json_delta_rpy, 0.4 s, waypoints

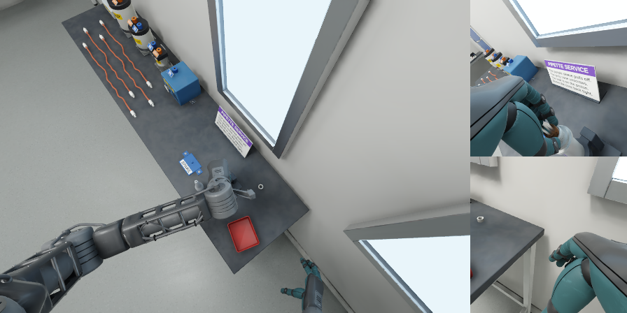R 177 -201 68, 17 38 -91, 91 -42 0, 96, tips 15 -12 123, 21 106 124, 4 106 125, -13 107 122. L 423 116 161, 7 2 -100, -89 -45 -7, 14, tips 15 -31 123, 24 -60 125, 6 -60 125, -10 -41 62. Base. Camera 214 15 933, 35 10 -93, 27 -96 0

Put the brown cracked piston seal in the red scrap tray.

{"right": {"position": {"x": -0.1, "y": -0.1, "z": 0.0}, "thumb": {"thumb_x": -0.1, "thumb_y": 0.0, "thumb_z": 0.0}}, "left": {"position": {"x": 0.1, "y": -0.7, "z": 7.5}, "grip": 0.00, "thumb": {"thumb_x": 1.2, "thumb_y": -13.9, "thumb_z": -3.8}, "index": {"index_x": -1.3, "index_y": 7.1, "index_z": -2.8}, "middle": {"middle_x": -0.6, "middle_y": 8.1, "middle_z": -3.7}, "ring": {"ring_x": 0.0, "ring_y": -0.8, "ring_z": -2.5}}}
